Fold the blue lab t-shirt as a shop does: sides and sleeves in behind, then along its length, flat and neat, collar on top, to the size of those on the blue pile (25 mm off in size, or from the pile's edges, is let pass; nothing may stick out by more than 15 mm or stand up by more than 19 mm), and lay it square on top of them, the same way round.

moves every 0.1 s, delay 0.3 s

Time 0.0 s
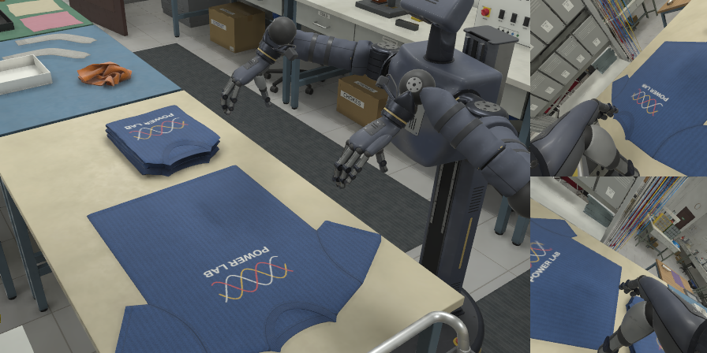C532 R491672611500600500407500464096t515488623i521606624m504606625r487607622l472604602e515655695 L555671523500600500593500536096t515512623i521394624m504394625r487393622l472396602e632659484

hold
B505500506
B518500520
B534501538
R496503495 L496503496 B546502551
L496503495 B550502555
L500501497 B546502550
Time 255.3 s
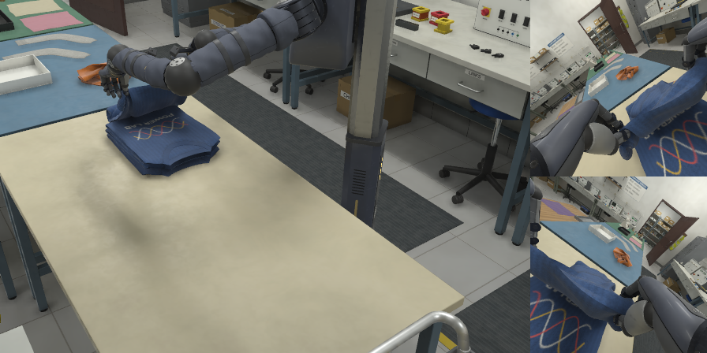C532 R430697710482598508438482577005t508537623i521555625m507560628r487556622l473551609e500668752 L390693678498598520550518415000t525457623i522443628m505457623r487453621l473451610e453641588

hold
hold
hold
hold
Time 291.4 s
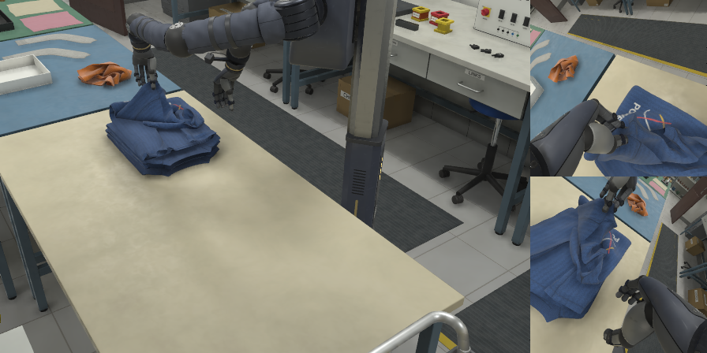C532 R470708689507597475446525581060t515509625i521584626m504584625r488585621l472587609e494656759 L408700712512593464516463409000t517462626i525448626m505449628r487453622l472451609e445636640

L495490484505494498500i501519492
L494491483505493498500
L493492482505493498500
L493493482505493499500
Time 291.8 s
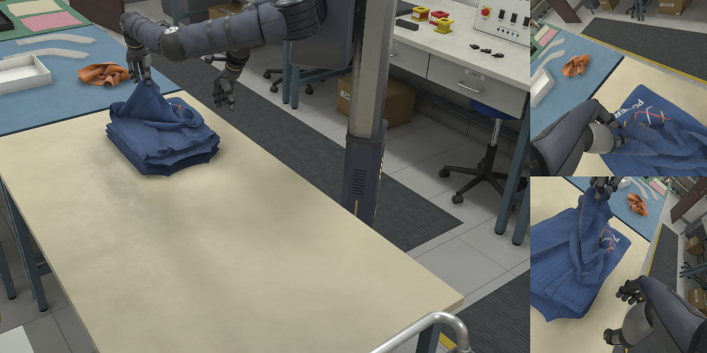C532 R470708689507597475446525581060t515509625i521584626m504584625r488585621l472587609e494656759 L406694705517595472523469408000t514461626i517446626m505449627r487453622l472451609e444635629

L493494482505493499500
L493494481505494499500
L493495481505494499500e502499478
L493496481504494499500e503498478
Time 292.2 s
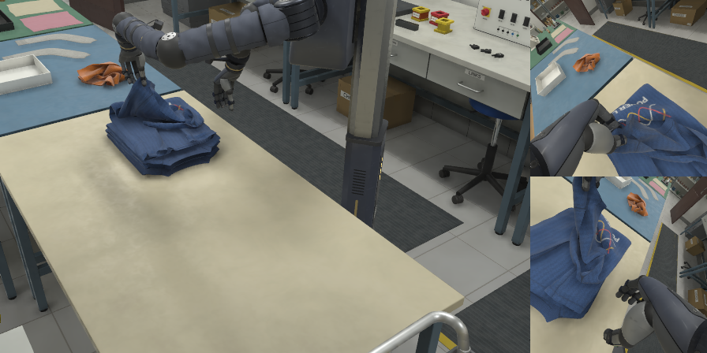C532 R470708689507597475446525581060t515509625i521584626m504584625r488585621l472587609e494656759 L403691698521596481532475409000t514461626i517446626m505449627r487453622l472451609e443636619

L493496482504494500500
L493497485504495500500
L494499487504496499500
L496500490503496499500
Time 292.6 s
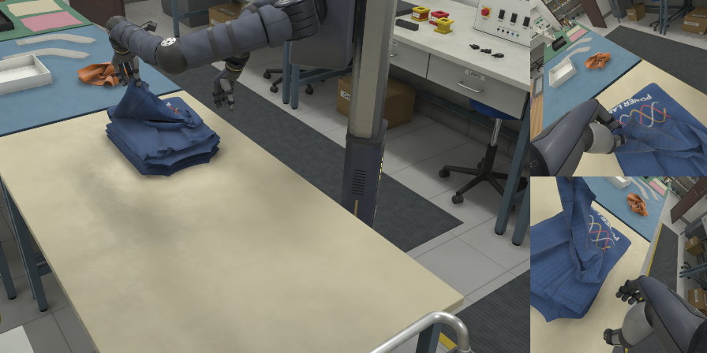C532 R470708689507597475446525581060t515509625i521584626m504584625r488585621l472587609e494656759 L400689690524597490540481411000t514461626i517446626m505449627r487453622l472451609e444636610

L497500493
L499499496
L500499499
hold
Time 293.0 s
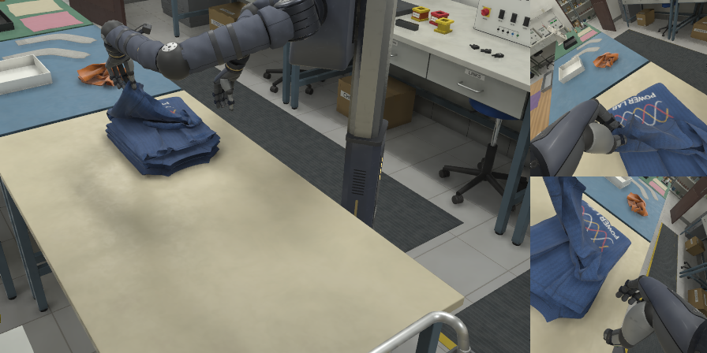C532 R470708689507597475446525581060t515509625i521584626m504584625r488585621l472587609e494656759 L397688685525597497546486413000t514461626i517446626m505449627r487453622l472451609e446637603

hold
hold
R497498501499501500500t500504500i500496500m500495500r500495500l500495500
R494496503
R490495504499501500500t500504500
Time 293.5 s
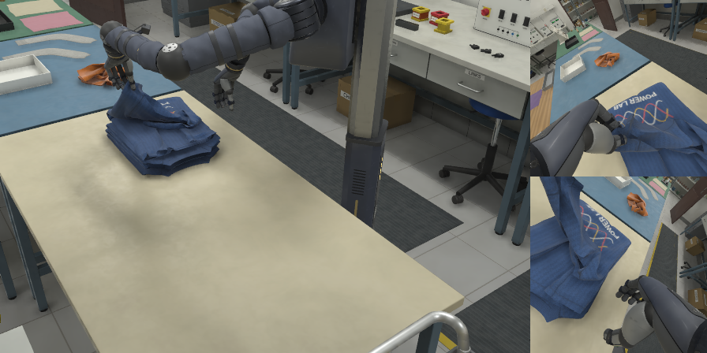C532 R470708689507597475446525581060t515509625i521584626m504584625r488585621l472587609e494656759 L397688684525597498547486413000t514461626i517446626m505449627r487453622l472451609e446637603

R487494505498502500500t501510499i500496499e498492506
R483493507497503499500t500501500i500499500
R480493507496503499500
R478494507496503499500
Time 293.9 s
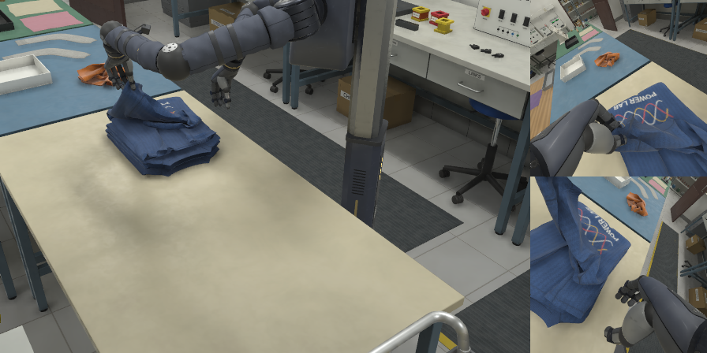C532 R467707690506596473448526581052t515513625i521580626m504580625r488580621l472582609e494655760 L397688684525597498547486413000t514461626i517446626m505449627r487453622l472451609e446637603

R477496507496503499500
R477497507496503499500
R477498507496503499500
R477499506496504499500
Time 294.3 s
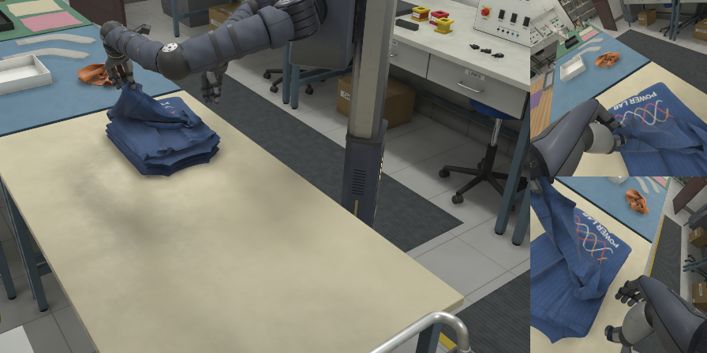C532 R459704693507594468452532582050t515514625i521579626m504579625r488580621l472582609e493652763 L397688684525597498547486413000t514461626i517446626m505449627r487453622l472451609e446637603

R477501506496504500500e498495501
R477503506496504499500
R477504506496504499500
R477506504496504499500
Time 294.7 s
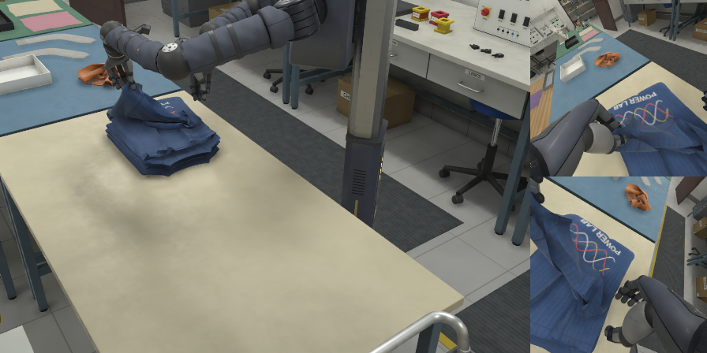C532 R448703695506592461457537582051t515514625i521579626m504579625r488580621l472582609e493651764 L397688684525597498547486413000t514461626i517446626m505449627r487453622l472451609e446637603

R479509504496504499500
R485514502497503499500
R492519499498502500500
R497520498
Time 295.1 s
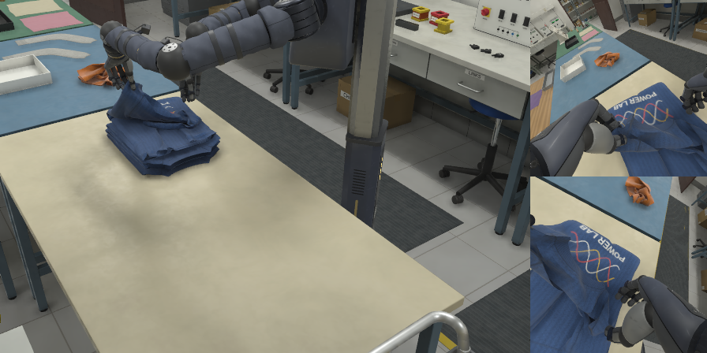C532 R438705697506589456462543582051t515514625i521579626m504579625r488580621l472582609e493650764 L397688684525597498547486413000t514461626i517446626m505449627r487453622l472451609e446637603

R500517499
R500513500
R500509500
hold
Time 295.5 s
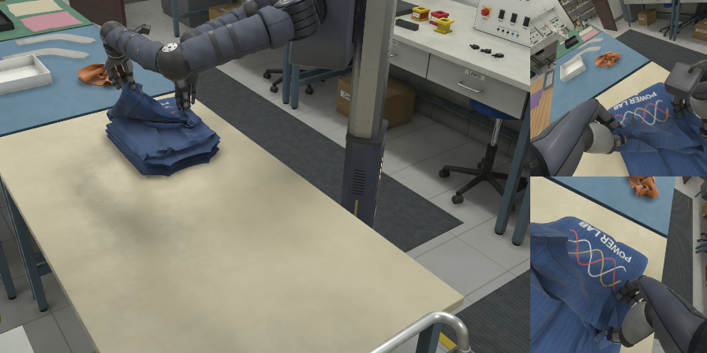C532 R435713697505588453465545582051t515514625i521579626m504579625r488580621l472582609e493653761 L397688684525597498547486413000t514461626i517446626m505449627r487453622l472451609e446637603

hold
hold
hold
hold
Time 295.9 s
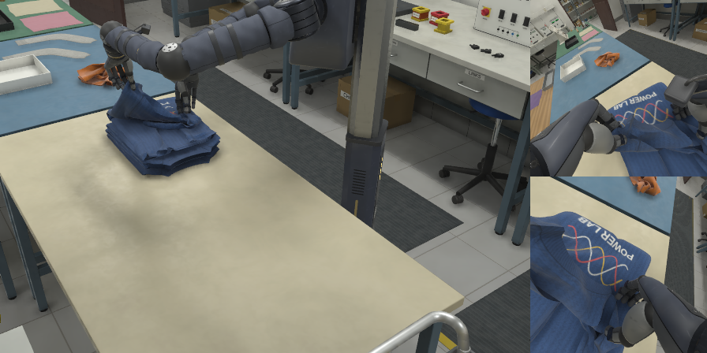C532 R435716697505588453465545582051t515514625i521579626m504579625r488580621l472582609e494655760 L397688684525597498547486413000t514461626i517446626m505449627r487453622l472451609e446637603

hold
R500500501500501500500
R501501501500503499500
R501501501500504499500
R501500501499505499500
R502500501499507499500e499499500
R502501502500508499500
R502501502500508499500
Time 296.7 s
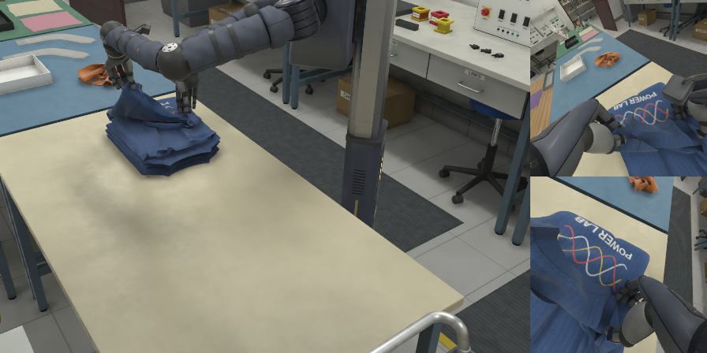C532 R435717698504588453468546583051t515514625i521579626m504579625r488580621l472582609e494655760 L397688684525597498547486413000t514461626i517446626m505449627r487453622l472451609e446637603

R502501501500509499500
R502501501500508499500
R501500501500506499500
R501500501500504499500
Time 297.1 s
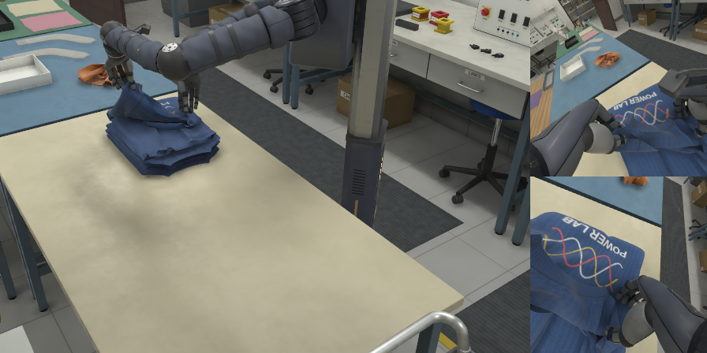C532 R436717698500588452478547586051t515514625i521579626m504579625r488580621l472582609e494656760 L397688684525597498547486413000t514461626i517446626m505449627r487453622l472451609e446637603

R501500501500503499500
hold
R500500500
hold
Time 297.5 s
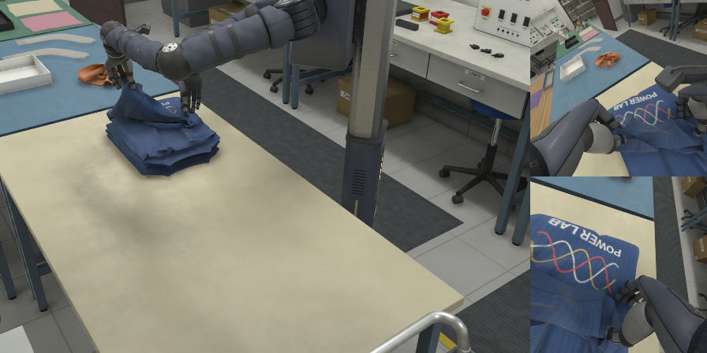C532 R436717699497588452487547587051t515514625i521579626m504579625r488580621l472582609e494657759 L397688684525597498547486413000t514461626i517446626m505449627r487453622l472451609e446637603

hold
R501500499
R502501498
R504501496
R505501495500500501500
R504501495
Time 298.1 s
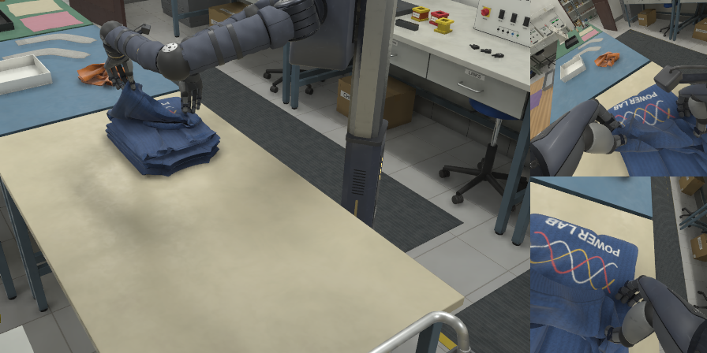C532 R436717699496588452488547588051t515514625i521579626m504579625r488580621l472582609e494657759 L397688684525597498547486413000t514461626i517446626m505449627r487453622l472451609e446637603

R504501495
R504501494
R503500494
R501500494
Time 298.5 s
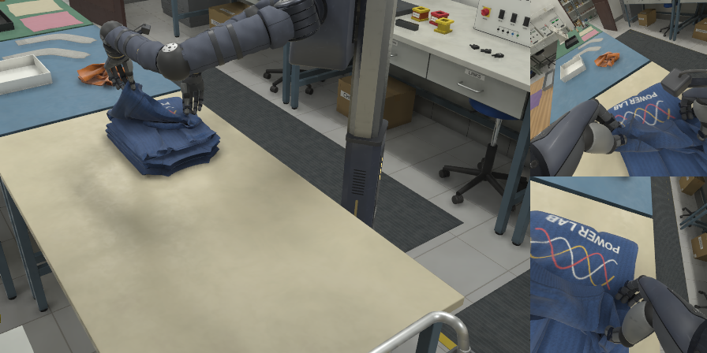C532 R438718697495588452488547588051t515514625i521579626m504579625r488580621l472582609e495658758 L397688684525597498547486413000t514461626i517446626m505449627r487453622l472451609e446637603

R500500494
R500500494
R499499493
R498499493
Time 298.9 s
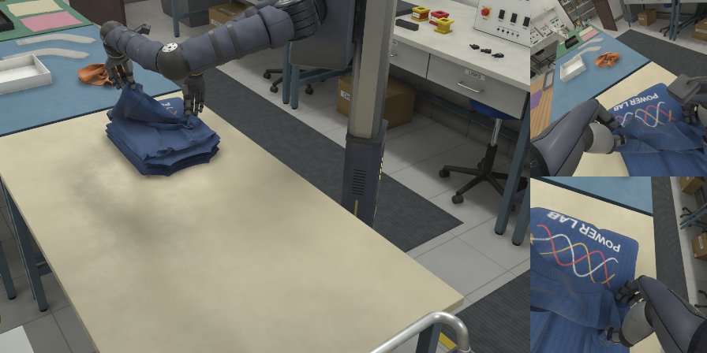C532 R439718694496588452488547588051t515514625i521579626m504579625r488580621l472582609e494658757 L397688684525597498547486413000t514461626i517446626m505449627r487453622l472451609e446637603

R497499494
R498499496
R499499497
R499500498
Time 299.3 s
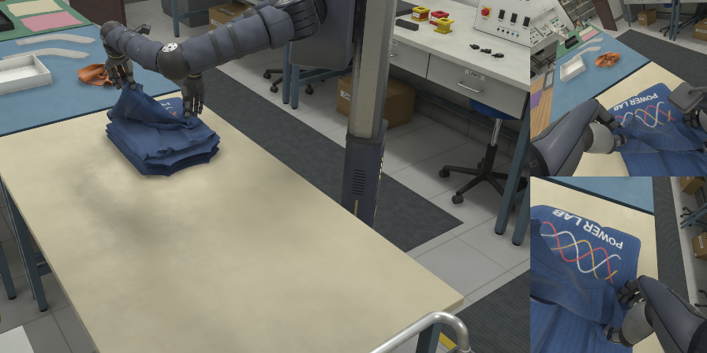C532 R438718691496588452488547588051t515514625i521579626m504579625r488580621l472582609e494659754 L397688684525597498547486413000t514461626i517446626m505449627r487453622l472451609e446637603

hold
hold
hold
hold
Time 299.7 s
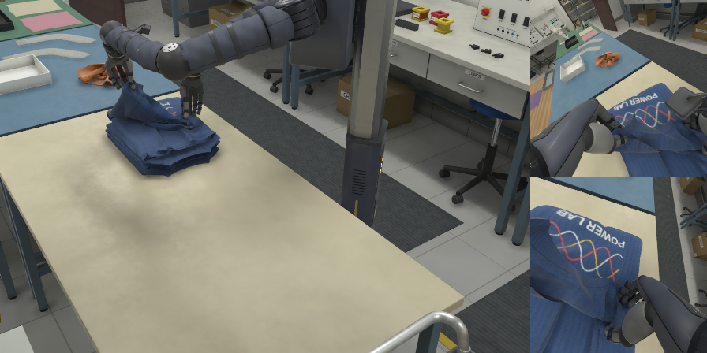C532 R437718690496588452488547588051t515514625i521579626m504579625r488580621l472582609e493658753 L397688684525597498547486413000t514461626i517446626m505449627r487453622l472451609e446637603

hold
R500500500499502500500
R500499500499505500500
R499499500499507499500
R498499499499509499500
R498499499498510499500e498499496
R498499499498509499500
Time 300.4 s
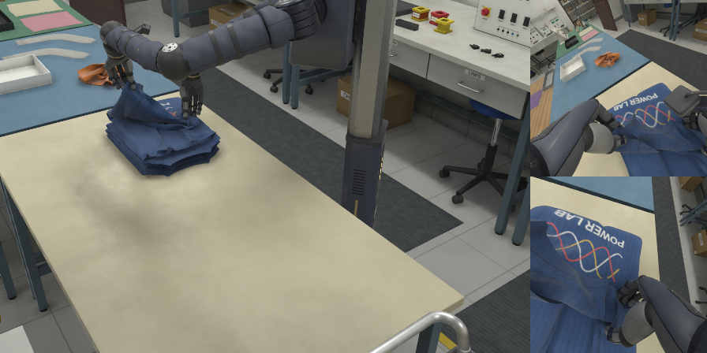C532 R437718690494587452491548588051t515514625i521579626m504579625r488580621l472582609e493659753 L397688684525597498547486413000t514461626i517446626m505449627r487453622l472451609e446637603

R498499499499509499500
R499499499499510498500
R498499499498510498500
R498499499498509499500
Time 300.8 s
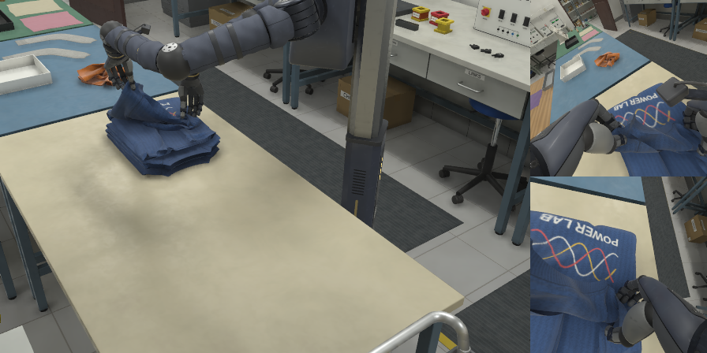C532 R436717690489586451504550587051t515514625i521579626m504579625r488580621l472582609e493659751 L397688684525597498547486413000t514461626i517446626m505449627r487453622l472451609e446637603

R499500499499507499500
R499499500499505499500
R499499500500503500500
hold
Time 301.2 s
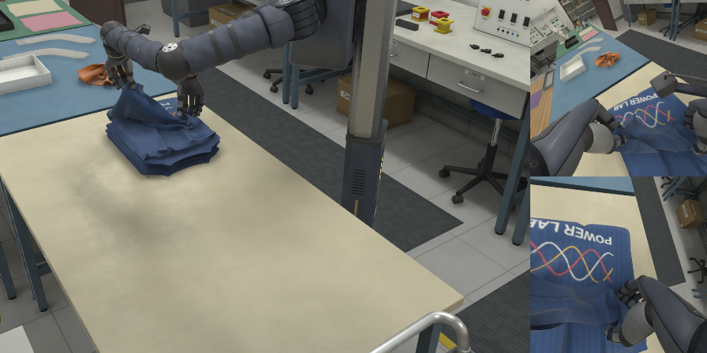C532 R435717689484586451517551584051t515514625i521579626m504579625r488580621l472582609e493660749 L397688684525597498547486413000t514461626i517446626m505449627r487453622l472451609e446637603

hold
hold
hold
hold
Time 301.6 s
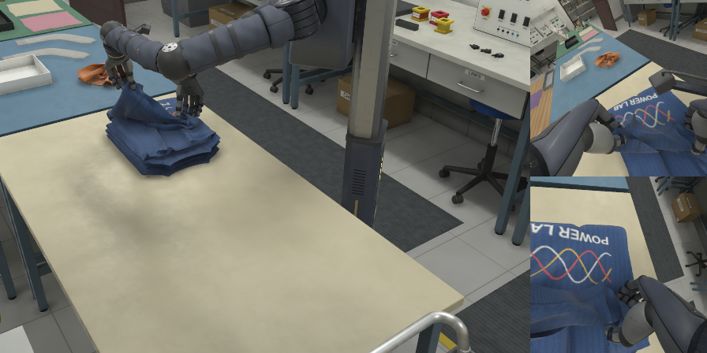C532 R435717689482586452522552583051t515514625i521579626m504579625r488580621l472582609e493660748 L397688684525597498547486413000t514461626i517446626m505449627r487453622l472451609e446637603

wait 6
R501501501t500502500i500497500m500497500r500498500l500498500
R501502502t500505500i500495500m500495500r500495500l500496500
R501502502i500494500m500495500l500495500
R501501502t500505500i500494500m500495500r500495500l500495500
R501501503t500504500i500494500m500495500r500495500l500495500
R501502503t500504500i500494500m500495500r500495500l500495500
R501502503t500505500i500493500m500495500r500495500l500495500
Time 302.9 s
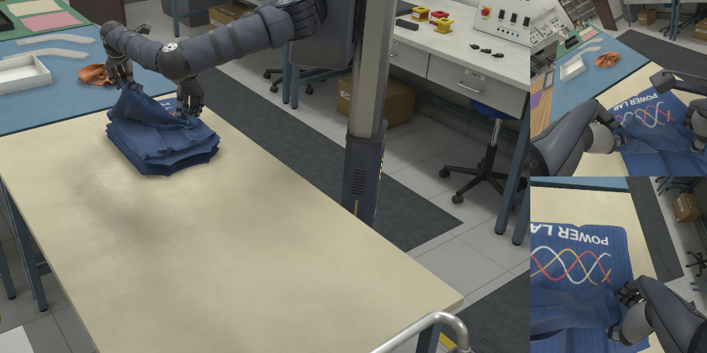C532 R435717690482586452522552583043t515518625i521575626m504575625r488576621l472579609e493660749 L397688684525597498547486413000t514461626i517446626m505449627r487453622l472451609e446637603

R501502503t500505500i500493500m500495500r500495500l500495500
R501502503t500505500i500493500m500495500r500495500l500495500
R501502502t500505500i500493500m500495500r500495500l500495500
R501501502t500506500i500493500m500495500r500495500l500494500
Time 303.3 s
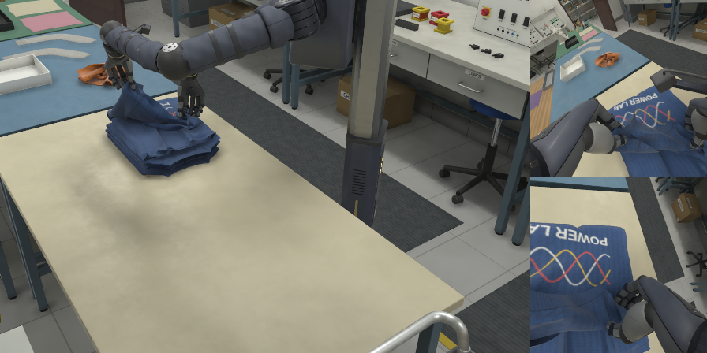C532 R435718691482586452522552583031t515522625i521567626m504569625r488570621l472572609e494661750 L397688684525597498547486413000t514461626i517446626m505449627r487453622l472451609e446637603

R501501502t500506500i500493500m500495500r500495500l500494500
R501502503t500505500i500493500m500495500r500495500l501494500
Rt500506500i500493499m500495500r500495500l501494500
R500501501t500506500i500492499m500495500r500495500l500494500
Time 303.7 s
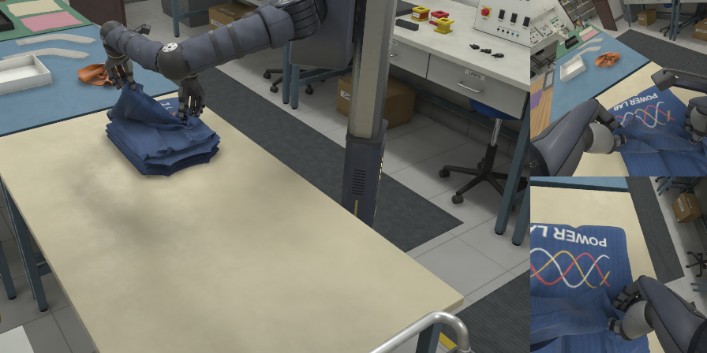C532 R435719692482586452522552583018t515528625i521559626m504563625r488564621l472566609e494661750 L397688684525597498547486413000t514461626i517446626m505449627r487453622l472451609e446637603

Rt500506500m500495500r500495500l500495500
Rt500506500i500496499m500495500r500495500l500494500
Rt500508499m500494500r500495500l500494500
Rt500504498i500498499m500494499r500495500l500494500
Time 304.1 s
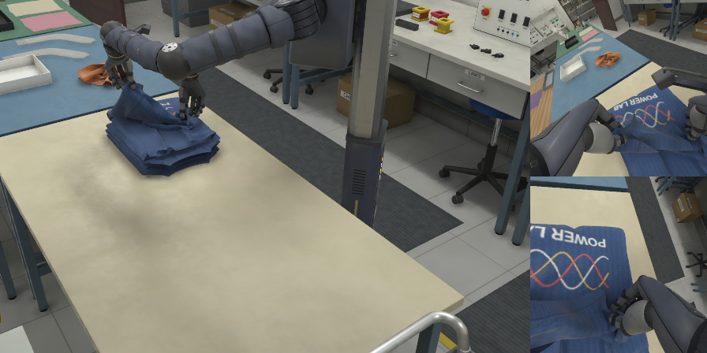C532 R435719693482586452522552583004t515535625i521551626m504557626r488558622l473558609e495661751 L397688684525597498547486413000t514461626i517446626m505449627r487453622l472451609e446637603

Rt500503498m500493499r500495500
Rt500513496i500494498m500497498r500495500
Rt502525492i499491496m500496497
Rt503535486i498486493m501494495
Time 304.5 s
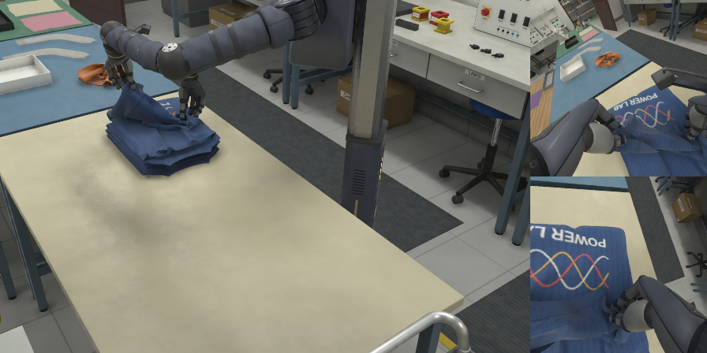C532 R435719693482586452522552583001t515535626i521551626m504552626r488552622l472551610e495661751 L397688684525597498547486413000t514461626i517446626m505449627r487453622l472451609e446637603

Rt503535485i498483492m501492495
hold
hold
Ri499481492
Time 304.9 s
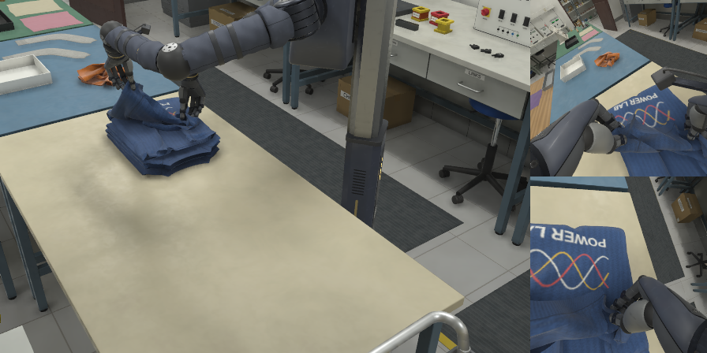C532 R435719693482586452522552583000t516537625i522551626m504552626r488547622l472549610e495661751 L397688684525597498547486413000t514461626i517446626m505449627r487453622l472451609e446637603

hold
hold
hold
Rt503534485
